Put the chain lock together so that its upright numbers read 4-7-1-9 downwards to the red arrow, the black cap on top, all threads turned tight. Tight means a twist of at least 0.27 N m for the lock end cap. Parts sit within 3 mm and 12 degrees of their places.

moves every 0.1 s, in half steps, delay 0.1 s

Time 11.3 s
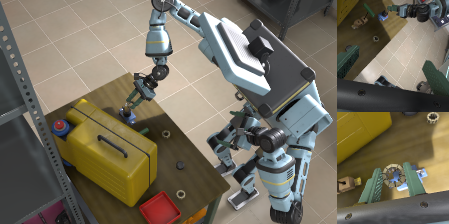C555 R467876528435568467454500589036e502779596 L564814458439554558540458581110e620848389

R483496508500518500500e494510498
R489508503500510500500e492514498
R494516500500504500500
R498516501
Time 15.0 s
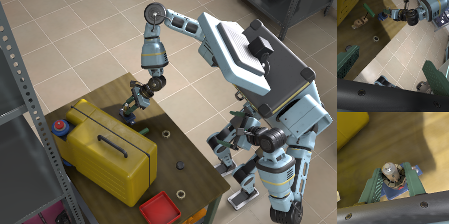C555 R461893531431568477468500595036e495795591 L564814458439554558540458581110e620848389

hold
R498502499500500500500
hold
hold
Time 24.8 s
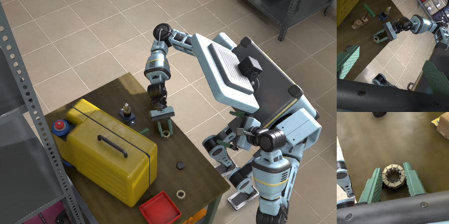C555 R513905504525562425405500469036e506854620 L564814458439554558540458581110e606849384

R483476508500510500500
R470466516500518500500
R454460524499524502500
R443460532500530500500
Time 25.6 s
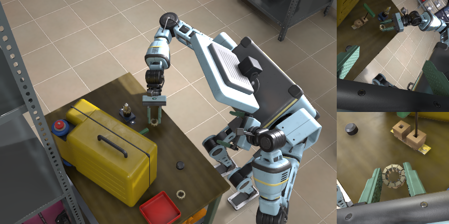C555 R495891513500561421400500500037e514843630 L564814458439554558540458581110e606849384

R436462536499536502500
R435462538499534502500
R437460538500534500500
R437462538500536500500
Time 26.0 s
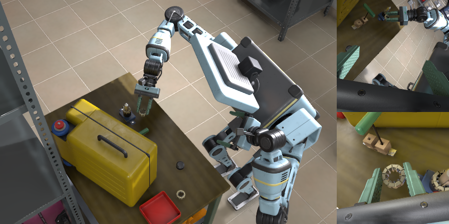C555 R481883521479561424404500527037e519838634 L564814458439554558540458581110e606849384

R439464539500534500500
R442468535500532500500
R453480526500526500500
R468494518500518500500
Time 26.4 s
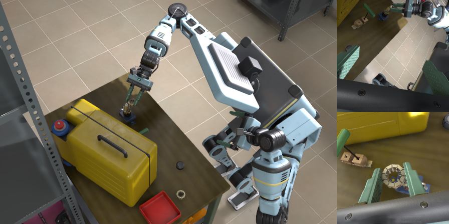C555 R468875529460561432414500551037e522835636 L564814458439554558540458581110e606849384

R483508508
R494516500
R497516497
R499510498
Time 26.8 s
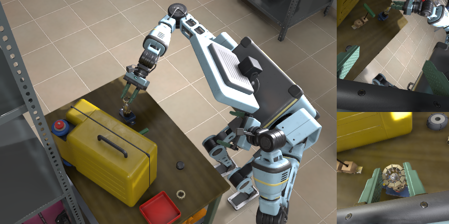C555 R463876531455561435418500557037e521836636 L564814458439554558540458581110e606849384

R500506500
hold
hold
hold
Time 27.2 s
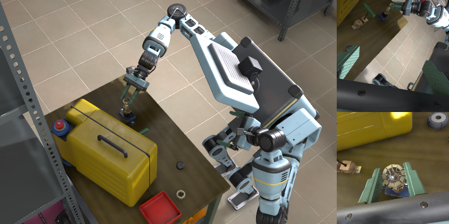C555 R463877531455561435418500557037e521836636 L564814458439554558540458581110e606849384

R501500498
R499500496
R499502496
R499506496500502500500
R499510496
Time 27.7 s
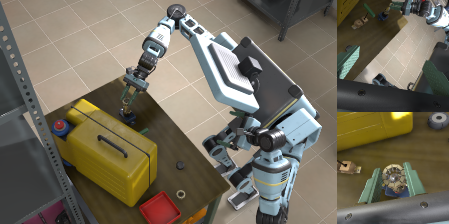C555 R462878530455561435418500557037e520836635 L564814458439554558540458581110e606849384

R501512498
R499512498
R499510498
R499510496
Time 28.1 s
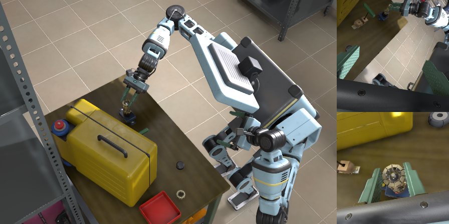C555 R462880529454561436418500558037e519837635 L564814458439554558540458581110e606849384

R499510496
R499510498
R500510500
R502510501
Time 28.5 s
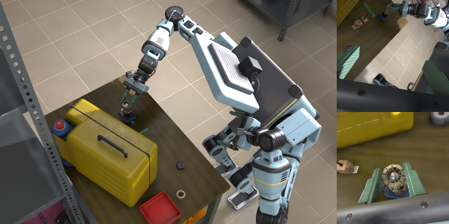C555 R462883529454561435418500558037e519838634 L564814458439554558540458581110e606849384

R500510500
R500510500
R500512500
R500512500
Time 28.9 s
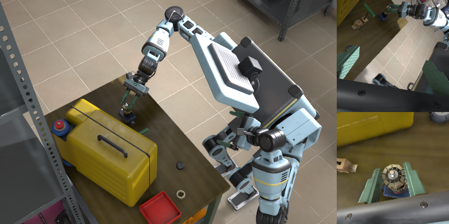C555 R462885529454561435418500558037e518838634 L564814458439554558540458581110e606849384

R500512500
R499512502
R499510502
R500510500
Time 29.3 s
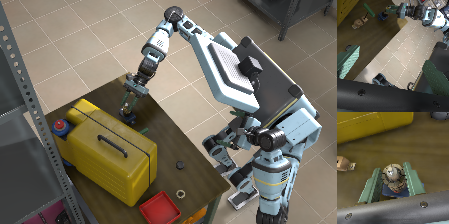C555 R462887529455561435418500558037e518839634 L564814458439554558540458581110e606849384

R500512500
R500512500
R500510500
R500506500
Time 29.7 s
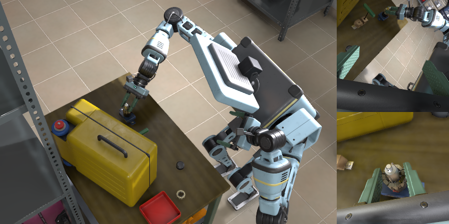C555 R462890529454561435418500558037e518840633 L564814458439554558540458581110e606849384

hold
hold
R500500500
hold
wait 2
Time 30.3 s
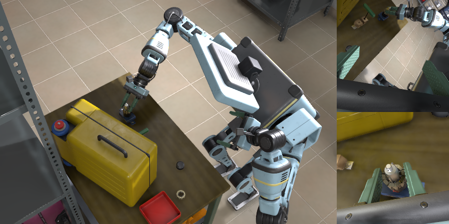C555 R462890529454561435418500558037e518840633 L564814458439554558540458581110e606849384

R500502500500500500521
R499502502
R502498507
R505488512
R503462518500504500500
R500436523499508502500
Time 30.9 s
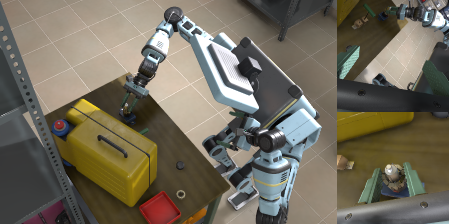C555 R462888529455561435418501558042e518839634 L563814458439554558540458581110e606849384

R485418515499510502500
R469414508498514501500
R455436506497514503500
R443468509497516503500
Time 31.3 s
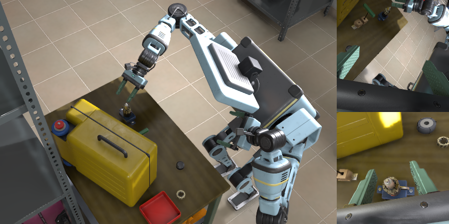C555 R458871533448560439424500565058e521835636 L564814458439554558540458581110e606849384

R429510509498516501500
R418542510497516503500
R416560509497516503500
R416564511497516503500
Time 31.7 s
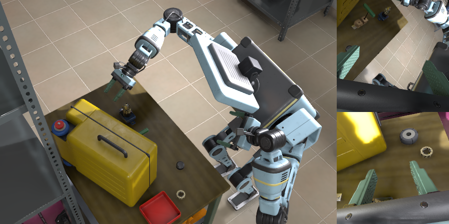C555 R442875535440557445432500574058e516839632 L564814458439554558540458581110e606849384

R416566511497516503500
R416566511497516503500
R418564510499516504500e470536460
R426560510499516504500e472532461
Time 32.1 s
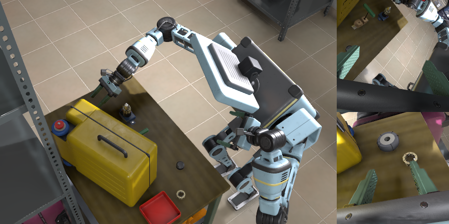C555 R423889537433555451441500581058e509848625 L564814458439554558540458581110e606849384

R443542509499512504500
R463528506499506502500
R482512503499504502500
hold
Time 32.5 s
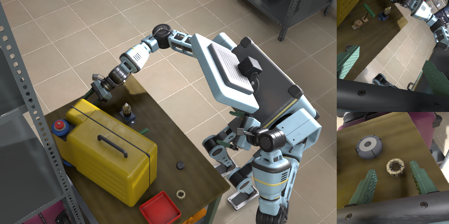C555 R412897539428554456447500585058e505853618 L564814458439554558540458581110e606849384

R500500500500500500500
hold
hold
R495506496
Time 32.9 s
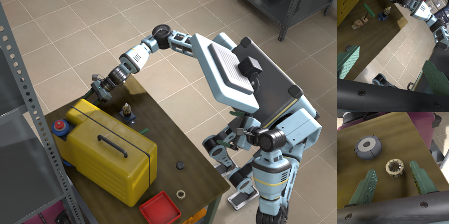C555 R412898539428554456448500585058e504854617 L564814458439554558540458581110e606849384

R486510492
R477518485
R472522482
R475522487
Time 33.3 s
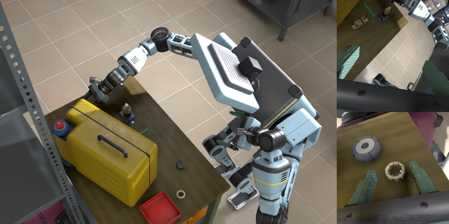C555 R408901536428554456448500585058e503856614 L564814458439554558540458581110e606849384

R484520491
R491516495
R494512498
hold
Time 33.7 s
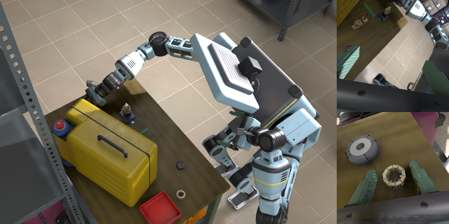C555 R405904535428553456448500585058e500859609 L564814458439554558540458581110e606849384

hold
R500500500499500502472
R500500500
hold
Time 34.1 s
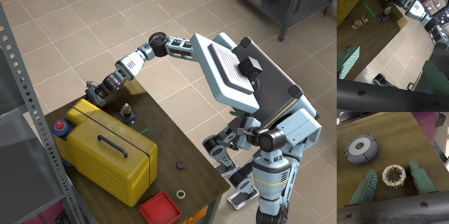C555 R405905534428553456448500585049e500859609 L564814458439554558540458581110e606849384

hold
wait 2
R500498500
R502492501500500500504
R508484500500498500500
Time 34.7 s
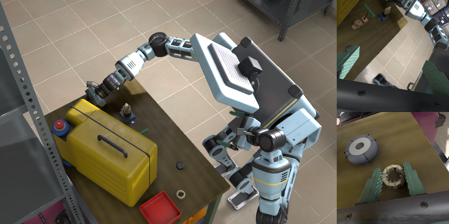C555 R405905534428553456447500585036e500859609 L564814458439554558540458581110e606849384

R523474498500494500500
R543464496500492500500
R564458495500488500500
R579456493501484498500
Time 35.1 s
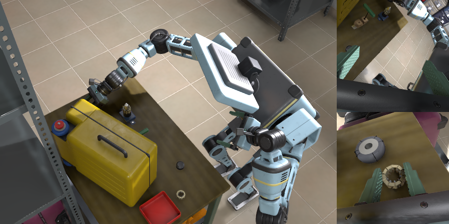C555 R410899534429553453445499583037e502856614 L564814458439554558540458581110e606849384

R587456494501482498500
R591456493498482499500
R591456493498482499500
R591456493500480500500
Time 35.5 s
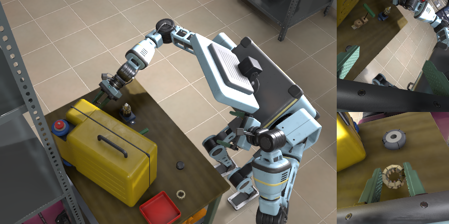C555 R426891533435553446436499577037e509848625 L564814458439554558540458581110e606849384

R591456493500480500500
R591456493500482500500
R589458494500482500500
R583464493501482498500
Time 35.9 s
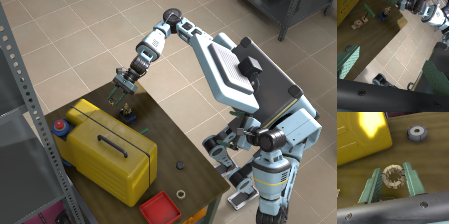C555 R449880532443553437425500566037e517840633 L564814458439554558540458581110e606849384

R562476493501486498500
R539492495500492500500
R518508495
R504518495500498500500
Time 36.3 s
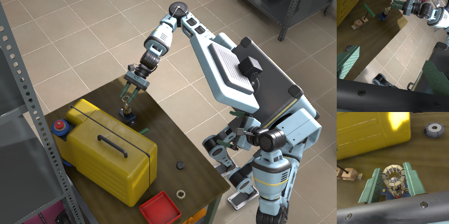C555 R463874531450553432419500559037e523834637 L564814458439554558540458581110e606849384

R499516496
R498510499
R498504499
hold
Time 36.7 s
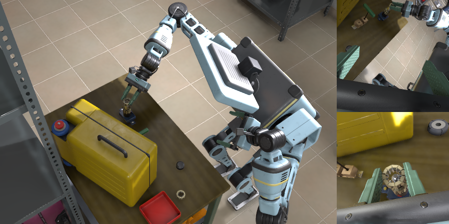C555 R463877530451553431418500558037e522835637 L564814458439554558540458581110e606849384

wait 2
R500502500
R498506499
R496510499
R498512499
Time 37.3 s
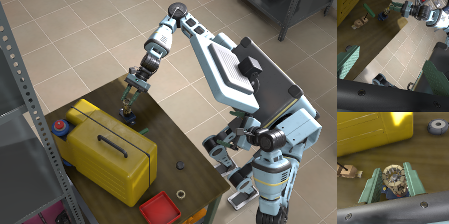C555 R463878530451553431418500558037e522835636 L564814458439554558540458581110e606849384

R499512498
R499510496
R499510496
R499510498
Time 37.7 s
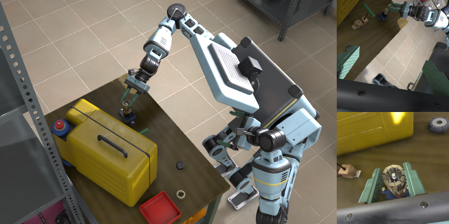C555 R463880529451553431418500558037e521836636 L564814458439554558540458581110e606849384

R498510499
R500510500
R500510500
R500510500
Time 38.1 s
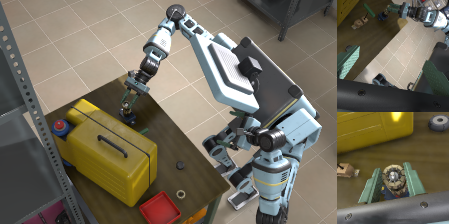C555 R462883529451553431418500558037e520837635 L564814458439554558540458581110e606849384

R500510500
R500512500
R500512500
R500512500
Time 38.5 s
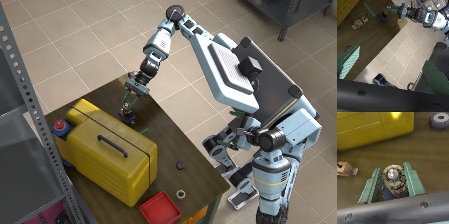C555 R462885529451553431418500558037e520838635 L564814458439554558540458581110e606849384

R500510500
R500506500
hold
hold
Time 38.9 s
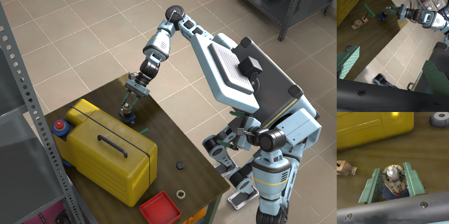C555 R463887529451553431418500558037e520838635 L564814458439554558540458581110e606849384

R500500500500500500500
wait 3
R500502500500500500521
R500504500
hold
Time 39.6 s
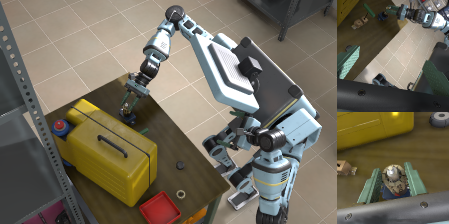C555 R463887529451553431418500558046e520838635 L564814458439554558540458581110e606849384

R500502500
R499500502
R505494505
R510482509
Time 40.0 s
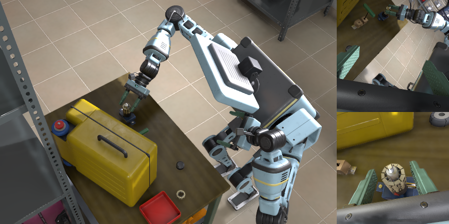C555 R463887529451553431418500558058e520838635 L564814458439554558540458581110e606849384

R521462508501496498500
R532444503502492499500
R543428489502488499500
R548418478502484499500
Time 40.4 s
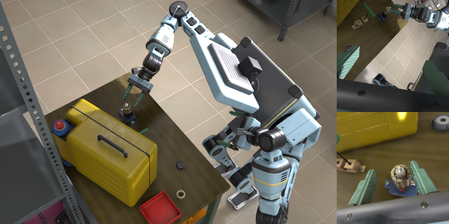C555 R467879530453554430417500556058e524833637 L564814458439554558540458581110e606849384

R549410474503482497500
R550410471503482497500
R550422464503482497500
R549442458503482497500
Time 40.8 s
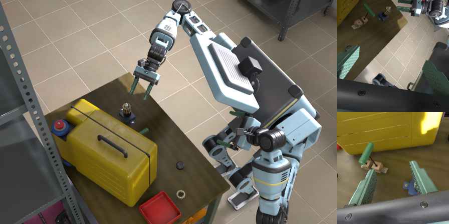C555 R479858524464556426410500544058e525831638 L564814458439554558540458581110e606849384

R546478442502482499500
R544510427502482499500
R540534418504482499500e425562427
R539544413504482499500e430560418
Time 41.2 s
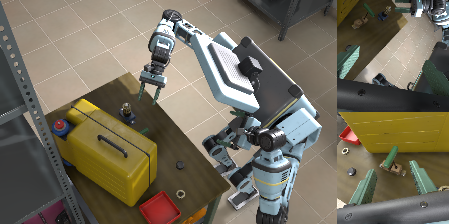C555 R489855511475559423405500531058e513840629 L564814458439554558540458581110e606849384

R542548412502482499500
R544550413502484499500
R542550412504484499500
R542548412504484499500
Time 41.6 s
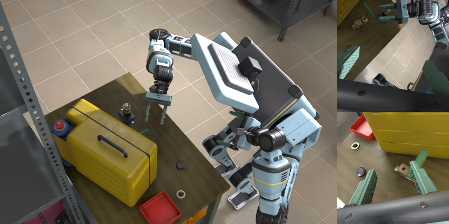C555 R498866491486561422402500518058e499854610 L564814458439554558540458581110e606849384

R541548414504482499500
R541548414504482499500e481538407
R541548414504484499500e487530409
R543548415504484499500
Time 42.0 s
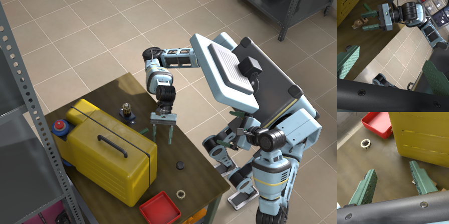C555 R507876472496564423400500505058e493864589 L564814458439554558540458581110e606849384

R543548415504482501500
R541546416502482501500
R541546416502484499500
R541546416504484499500
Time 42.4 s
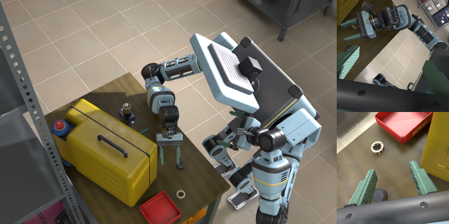C555 R517887453507566425400500491058e493871568 L564814458439554558540458581110e606849384

R540546420504484501500
R535540427502486501500e516508428
R526530445502490501500
R515516469502494501500
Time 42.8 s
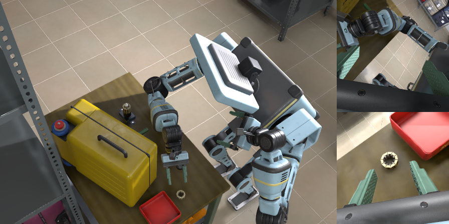C555 R525897436515568428402500480058e497875550 L564814458439554558540458581110e606849384

R508506488500496500500
R501502496
hold
hold
R502504494
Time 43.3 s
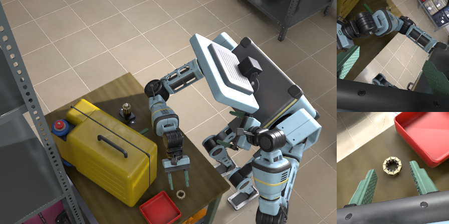C555 R526898433516569429403500478058e498875545 L564814458439554558540458581110e606849384

R503510488
R508518479500498500500
R509522476498496499500
R509522477
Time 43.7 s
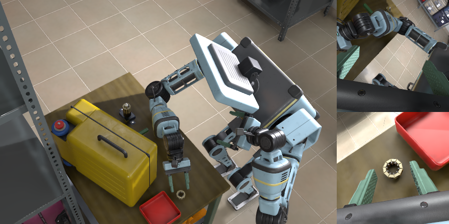C555 R527900431517569429403500477058e500876543 L564814458439554558540458581110e606849384

R504520485
R502514492
R503508497
R501506498
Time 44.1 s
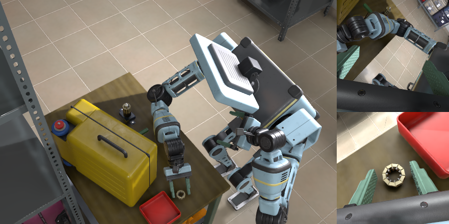C555 R529904427518568429403500476058e502878540 L564814458439554558540458581110e606849384

hold
R500500500
R500498500500500500472
hold
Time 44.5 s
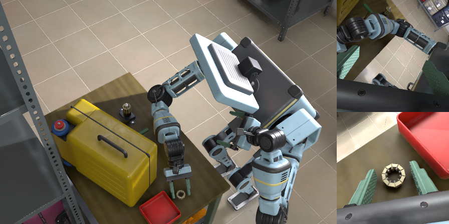C555 R529905427518568429403500476058e502878540 L564814458439554558540458581110e606849384

R500500500
hold
R499500502
R499494502
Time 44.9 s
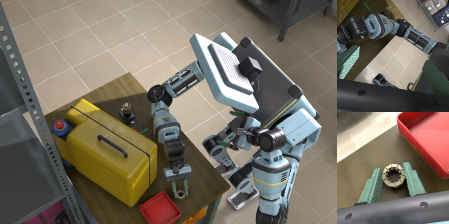C555 R529905427518568429403500476036e502878540 L564814458439554558540458581110e606849384

R496484505500502500500
R491472516500510500504
R485464529500520500500
R477462543500528500500
